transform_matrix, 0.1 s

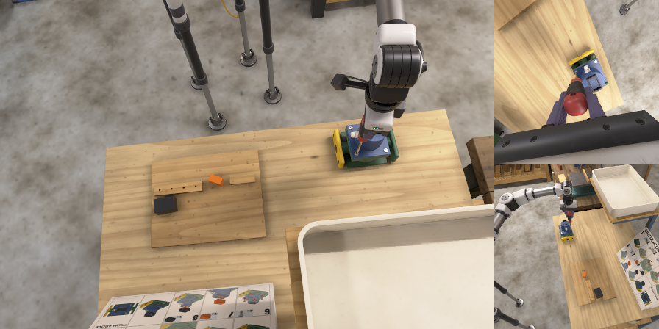R 842 75 235, 1 1 -100, -81 59 0, 31. Base. Camera 1072 -254 995, -34 6 -94, 43 90 -9
matrix: -0.592 -0.806 0.012 0.842 -0.806 0.592 0.012 0.075 -0.016 -0.003 -1.000 0.235; gripper: 0.031
base: 0.000 0.000 0.000

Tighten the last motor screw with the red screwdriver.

matrix: -0.922 -0.387 0.004 0.841 -0.387 0.922 0.006 0.074 -0.006 0.004 -1.000 0.231; gripper: 0.022
